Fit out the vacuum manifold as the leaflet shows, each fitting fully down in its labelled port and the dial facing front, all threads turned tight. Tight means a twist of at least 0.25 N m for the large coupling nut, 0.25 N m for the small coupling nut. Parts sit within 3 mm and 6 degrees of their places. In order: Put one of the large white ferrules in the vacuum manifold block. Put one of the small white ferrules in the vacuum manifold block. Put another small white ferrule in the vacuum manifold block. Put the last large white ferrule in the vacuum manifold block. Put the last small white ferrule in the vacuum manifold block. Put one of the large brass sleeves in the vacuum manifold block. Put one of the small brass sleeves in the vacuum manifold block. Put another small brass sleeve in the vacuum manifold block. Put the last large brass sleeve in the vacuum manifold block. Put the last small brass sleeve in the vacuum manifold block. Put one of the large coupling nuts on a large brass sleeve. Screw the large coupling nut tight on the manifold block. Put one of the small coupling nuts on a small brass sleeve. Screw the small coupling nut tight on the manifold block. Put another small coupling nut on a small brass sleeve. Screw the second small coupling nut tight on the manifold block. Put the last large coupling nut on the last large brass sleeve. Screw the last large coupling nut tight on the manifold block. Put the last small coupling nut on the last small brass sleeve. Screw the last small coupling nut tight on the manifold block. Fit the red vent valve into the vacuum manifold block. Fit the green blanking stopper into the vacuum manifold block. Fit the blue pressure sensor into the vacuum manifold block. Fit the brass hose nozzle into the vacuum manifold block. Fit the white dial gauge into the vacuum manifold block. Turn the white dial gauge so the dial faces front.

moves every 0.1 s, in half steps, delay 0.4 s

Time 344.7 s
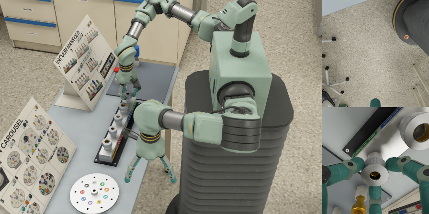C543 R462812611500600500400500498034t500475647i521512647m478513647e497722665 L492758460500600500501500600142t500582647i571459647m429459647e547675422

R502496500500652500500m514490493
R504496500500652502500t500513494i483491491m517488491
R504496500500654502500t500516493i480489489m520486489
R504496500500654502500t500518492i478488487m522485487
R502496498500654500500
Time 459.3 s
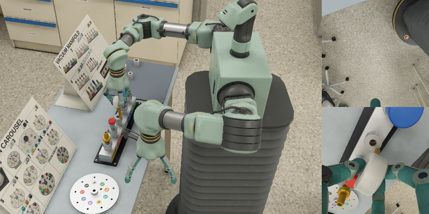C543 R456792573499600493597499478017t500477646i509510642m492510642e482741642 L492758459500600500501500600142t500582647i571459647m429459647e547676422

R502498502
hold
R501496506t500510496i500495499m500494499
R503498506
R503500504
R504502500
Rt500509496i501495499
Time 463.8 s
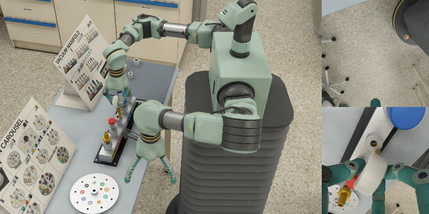C543 R456792574500600493597499478017t500477646i509510642m492511642e482741642 L492758459500600500501500600142t500582647i571459647m429459647e547676422

R505502505
hold
hold
R504504502
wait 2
R506504501
R506502503
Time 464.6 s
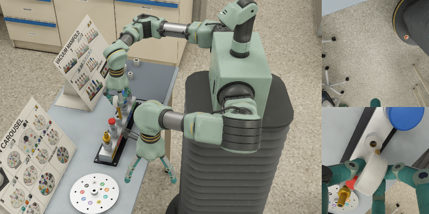C543 R456792574500600493597499478017t500477646i509511642m492511642e483741643 L492758459500600500501500600142t500582647i571459647m429459647e547676422

hold
hold
R504504502
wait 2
R508500501
R510500499
R508500499
R506498499
R504498499
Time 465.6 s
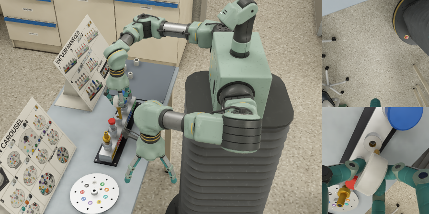C543 R456792574499600493597499478017t500477646i509511642m492511642e483741643 L492758459500600500501500600142t500582647i571459647m429459647e547676422

R504498499
R504496497
hold
R502500500
R502502502
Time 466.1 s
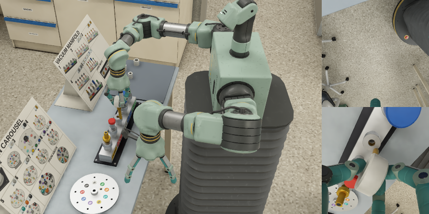C543 R457792573499600493597499478017t500478646i509511642m492511642e483741643 L492758459500600500501500600142t500582647i571459647m429459647e547676422

hold
R502504502
R501504504
R500502504
R500500500
R498500500
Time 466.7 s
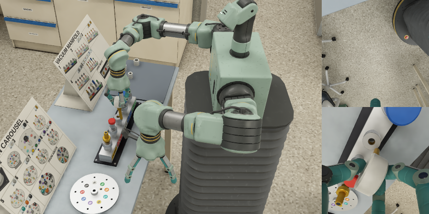C543 R457792573500600493597499478017t500478646i509511642m492511642e482741642 L492758459500600500501500600142t500582647i571459647m429459647e547676422

R500498500
R500496500
R500498500
R500496500
R498496502
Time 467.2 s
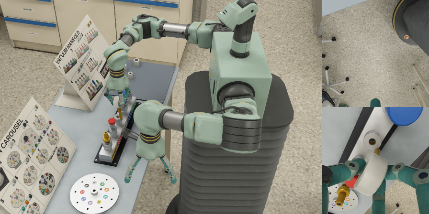C543 R456792573500600493597499478017t500478646i509511642m492511642e482741642 L492758459500600500501500600142t500582647i571459647m429459647e547676422

hold
R500500502
R502504502
R504506502
R504508502
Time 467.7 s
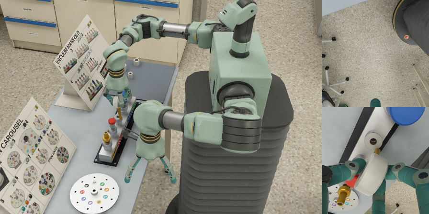C543 R456792572500600493597499478017t500478646i509511642m492511642e482741641 L492758459500600500501500600142t500582647i571459647m429459647e547676422

R502506502
hold
hold
R502504502
hold
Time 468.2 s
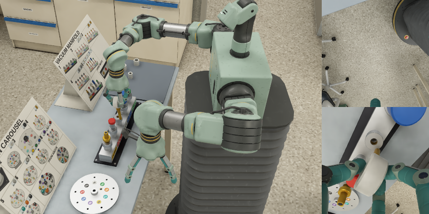C543 R456792572499600493597499478017t500478646i508511642m492511642e482741641 L492758459500600500501500600142t500582647i571459647m429459647e547676422

R504504502
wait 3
R506504503
R503502504
R501500506
hold
R501498506
R501498504
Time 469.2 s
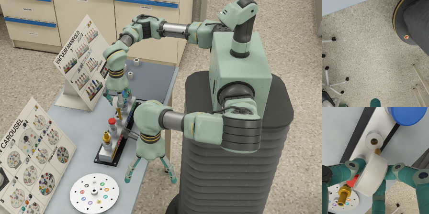C543 R456792572500600493597499478017t500477646i508511642m492511642e482741641 L492758459500600500501500600142t500582647i571459647m429459647e547676422

R501498504
R499496506
R501498506
R501500504
R502502502
R502504502
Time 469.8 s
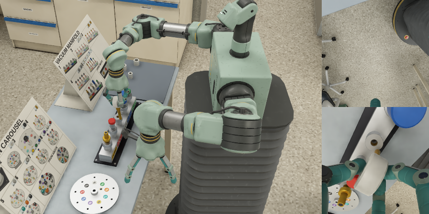C543 R455792573500600493597499478017t500477646i509511642m492511642e482741642 L492758459500600500501500600142t500582647i571459647m429459647e547676422

hold
R504504500
R504502502
R503500504
hold
R503500506
R505498507
hold
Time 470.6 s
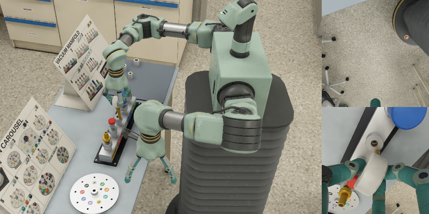C543 R455792573500600493597499478017t500477646i509511642m493511642e482741642 L492758459500600500501500600142t500582647i571459647m429459647e547676422

R505496505
R508496503
R506498503
R504502500
hold
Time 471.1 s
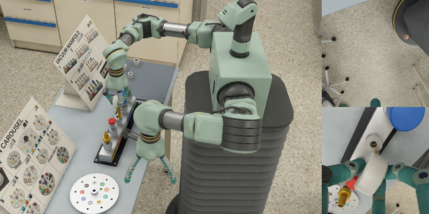C543 R456792574500600493597499478017t500478646i509511642m492511642e483740643 L492758459500600500501500600142t500582647i571459647m429459647e547676422

R502504500
hold
hold
R504500502
R505500505
R508500503
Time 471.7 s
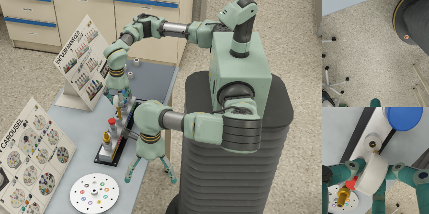C543 R456792574500600493597499478017t500478646i509511642m493511642e483741643 L492758459500600500501500600142t500582647i571459647m429459647e547676422

R508498501
R508498501498500500500
R506498501
R506496499
hold
R504500500
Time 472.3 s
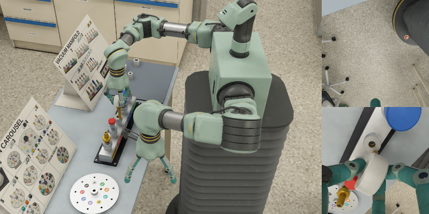C543 R456792574499600493597499478017t500478646i509511642m493511642e483741643 L492758459500600500501500600142t500582647i571459647m429459647e547676422

R502502502
R502504502
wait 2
R502502502
R502500500
hold
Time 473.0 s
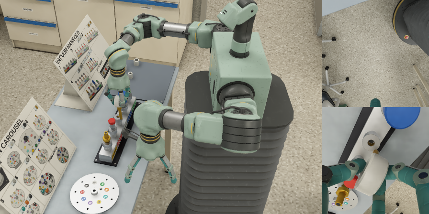C543 R457792574500600492597499478017t500478646i509511642m493511642e483741643 L492758459500600500501500600142t500582647i571459647m429459647e547676422

R504498499
R504496499
R504498499
R504496499
R502496498
R502498498
R502500500i498493498m500492498
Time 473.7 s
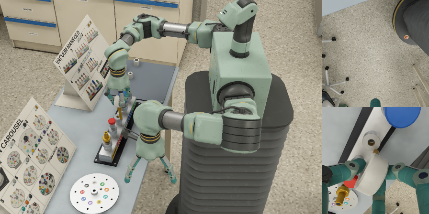C543 R457792573500600492597499478017t500478646i509511642m492511642e483741643 L492758459500600500501500600142t500582647i571459647m429459647e547676422

R502502502
R502504502
R502506502
R502506500
R502506500
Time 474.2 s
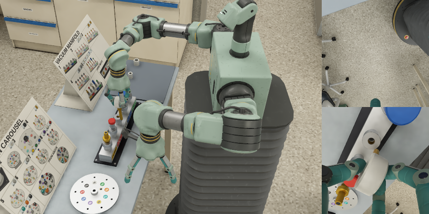C543 R457792573500600493597499478017t500478646i509511642m492511642e483741642 L492758459500600500501500600142t500582647i571459647m429459647e547676422

R502506500t500511496i499494499
R502508502
R504508502i500494499m501493498
R504508502t500510496m501494498
R504506502i501495499m500494499
